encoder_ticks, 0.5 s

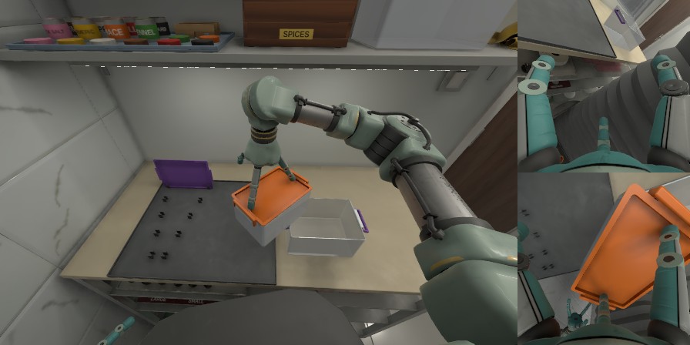R joints 90 25 -76 100 138 -129 -90, 489 -87 258, 1 1 -100, -85 -52 -1, 142, tips 0 -103 132, 79 46 144, -79 46 144. L joints -58 25 30 137 -90 67 -119, 182 218 112, 52 -79 -32, -9 -43 90, 142, tips 0 82 147, 71 -41 147, -71 -41 147. Torso joints 461. Base. Camera 107 -13 644, 73 -12 -67, -17 -99 0
3068,2330,1179,3182,3613,583,1022,142,0,-103,132,79,46,144,-79,46,144,1393,2336,2391,3607,1026,2810,696,142,0,82,147,71,-41,147,-71,-41,147,461,0,0,2048

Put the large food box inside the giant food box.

3087,2542,1142,3249,3615,627,1136,142,0,-103,131,104,51,116,-103,51,117,1392,2336,2392,3607,1027,2811,697,142,0,82,147,71,-41,147,-71,-41,147,461,0,0,2048
